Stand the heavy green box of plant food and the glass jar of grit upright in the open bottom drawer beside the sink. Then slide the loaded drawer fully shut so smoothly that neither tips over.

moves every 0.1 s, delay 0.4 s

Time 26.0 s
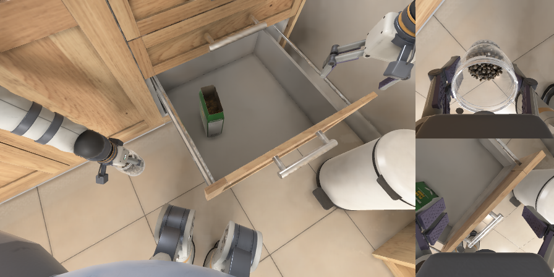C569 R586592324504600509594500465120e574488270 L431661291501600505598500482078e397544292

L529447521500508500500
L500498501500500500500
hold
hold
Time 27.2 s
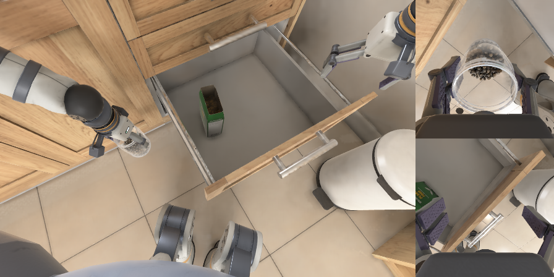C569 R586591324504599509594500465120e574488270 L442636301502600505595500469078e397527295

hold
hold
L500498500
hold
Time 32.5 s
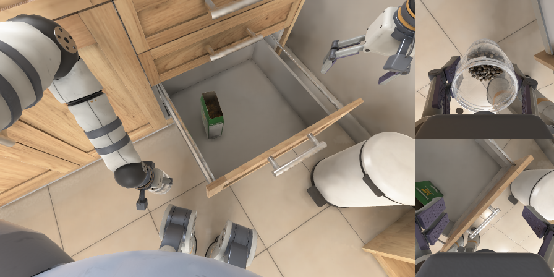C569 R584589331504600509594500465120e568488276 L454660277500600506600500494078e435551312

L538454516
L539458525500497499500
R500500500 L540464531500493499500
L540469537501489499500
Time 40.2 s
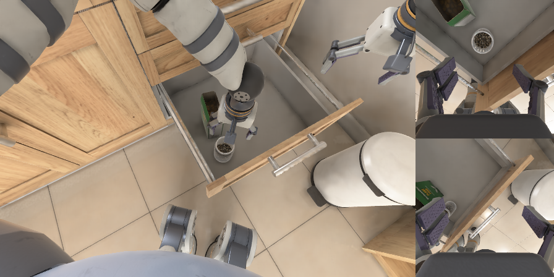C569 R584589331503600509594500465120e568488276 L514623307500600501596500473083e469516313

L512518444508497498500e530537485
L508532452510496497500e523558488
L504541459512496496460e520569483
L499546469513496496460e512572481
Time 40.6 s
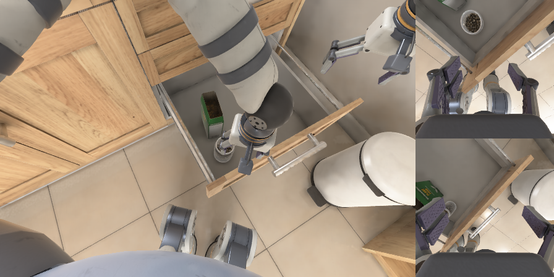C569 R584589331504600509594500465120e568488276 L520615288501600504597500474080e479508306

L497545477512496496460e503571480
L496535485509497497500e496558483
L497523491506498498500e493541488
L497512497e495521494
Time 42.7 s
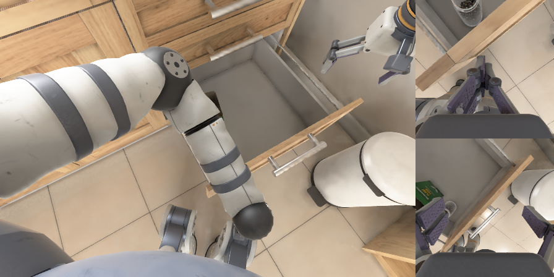C569 R584589331504600509594500465120e568488276 L518641269505595531599500484000e480554298

L480500537506493501500
L477500540507492501500e485489513
L477500541508491500500e485489512
L477500541508491500500
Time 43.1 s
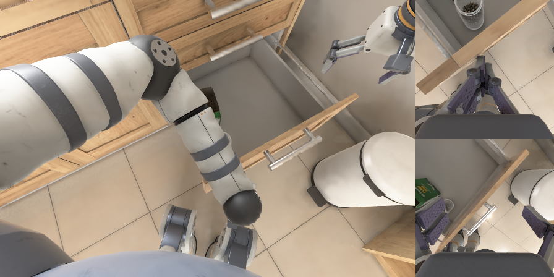C569 R584589331503600509594500465120e568487276 L514640276505594533599499488000e475552302

L476500542508491501500
L476500542507491501500
L475500542508491501500
L476500542508491501500
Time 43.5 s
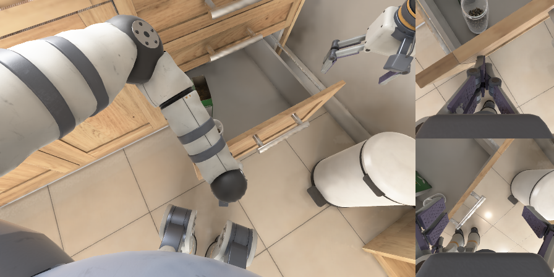C569 R584589331503600509594500465120e568487276 L507641290502591541600499498000e470549307

L476500542508491502500
L476500542507491502500
L476500541507492502500
L476500541507492502500
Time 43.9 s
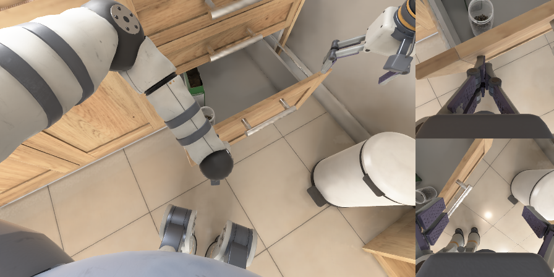C569 R584589331503600509594500465120e568488276 L499641305497587549600499508000e463546311

L475500542508491502500
L475500542508491502500
L475500541508491502500
L476499540507492502500
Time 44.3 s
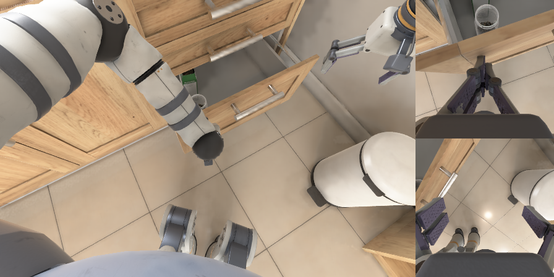C569 R584589331503600509594500465120e568488276 L491641320490583555598500518000e457544313

L477499539506492503500
L478499536506492503500
L481500532506493502500e493506499
L484500526505495502500
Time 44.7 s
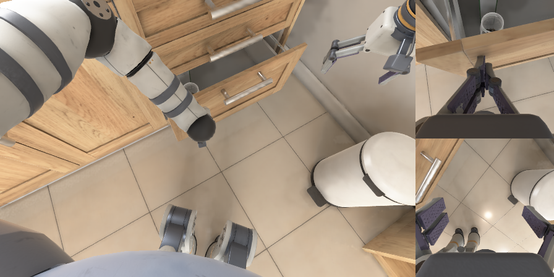C569 R584589331504600509594500465120e568488276 L482641335483578560596500528000e453544314

L487500521504496501500
L490500516503497501500
L492499511
hold
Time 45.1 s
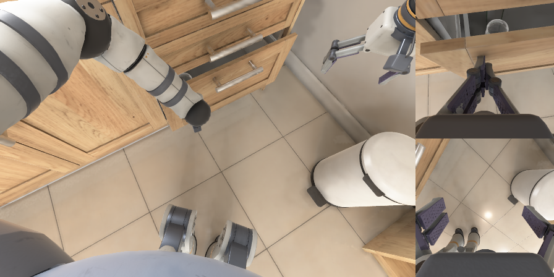C569 R584589331504600509594500465120e568488276 L475641347475573563593500537000e451544314

L497500503501499500500
hold
hold
hold
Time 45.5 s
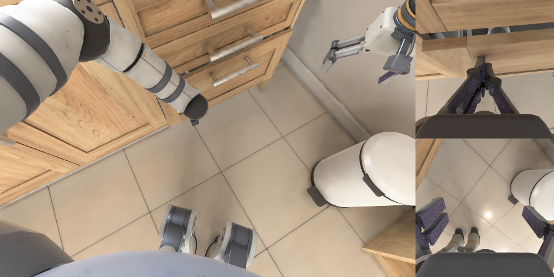C569 R584589331504600509594500465120e568488276 L472641352472571565592500540000e450545314

L497500504
L496500506
L495500508
L495500508
L495500508
L496500507
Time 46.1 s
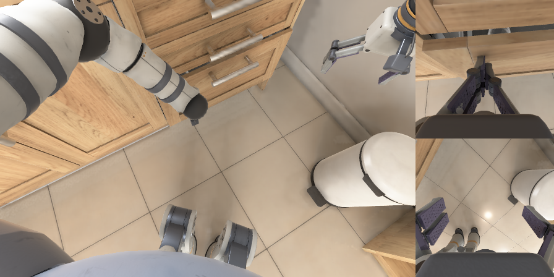C569 R584589331504600509594500465120e568488276 L472641353472571565592500540000e449545314

L497500506
L497500505
L497500505
L497500505
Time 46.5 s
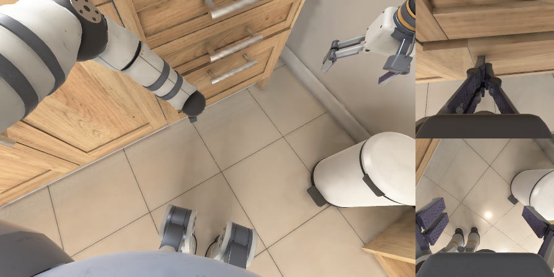C569 R584589331504600509594500465120e568488276 L470641355471570565591500540000e449545314

L497499506
L496499508
L500500500500500500500
hold
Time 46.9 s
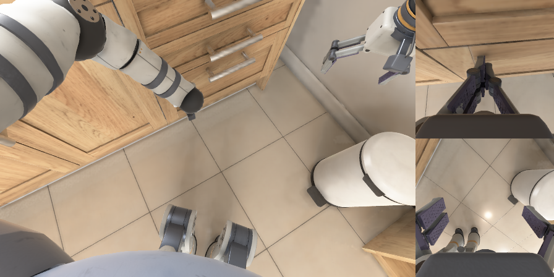C569 R584589331504600509594500465120e568488276 L469642357471570565591500540000e448545314

hold
hold
hold
hold
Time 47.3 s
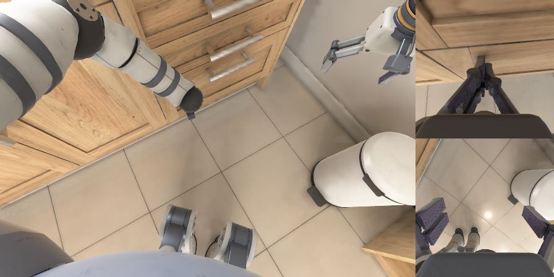C569 R584589331504600509594500465120e568488277 L469641358472571564591500540000e448545314

hold
L502499497
L505497492500500501500
L511495482
L515493474500500501540
L520491465500499500540
L522488461500499500540
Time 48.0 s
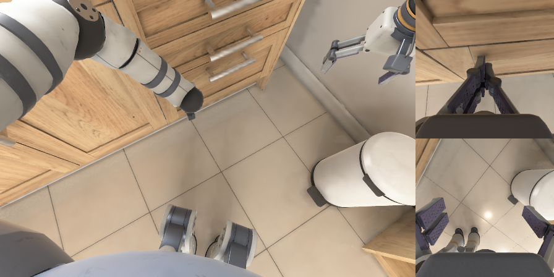C569 R584589331504600509594500465120e568488276 L469641357472571565592500540000e448545314

L522488462500500500540
L518489467500500501540
L513493476500500500540
L509495485500499500540
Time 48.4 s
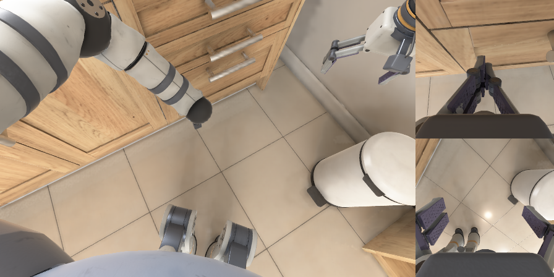C569 R584589331504600509594500465120e568488276 L475638346471571565591500541000e451544314

L504498493500499500536
hold
hold
L500500500
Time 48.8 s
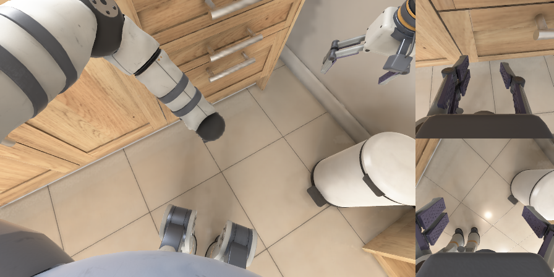C569 R584589331504600509594500465120e568488276 L482634335472571565592500540065e456543314

hold
hold
hold
hold
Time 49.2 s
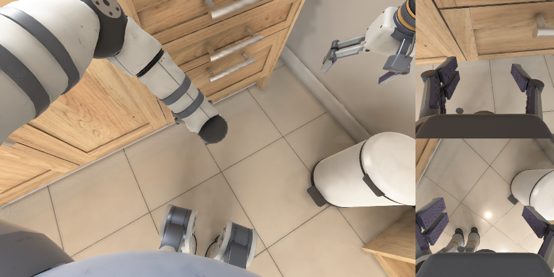C569 R584589331504600509594500465120e568488276 L482634334471571565591500541090e457543313

hold
hold
hold
hold
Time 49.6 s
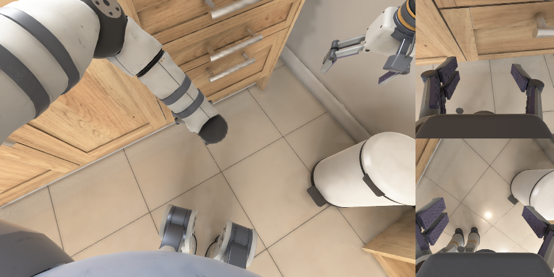C569 R584589331504600509594500465120e568488276 L482634334471571564591500541090e457543313

hold
hold
hold
hold
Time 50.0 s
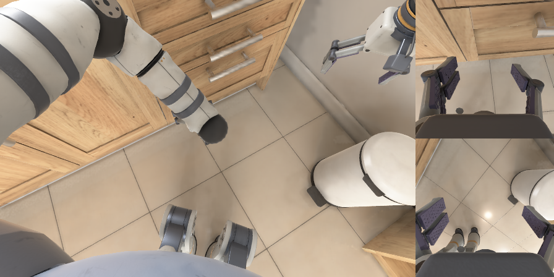C569 R584589331504600509594500465120e568488276 L482634334471571564591500541090e457543313

done
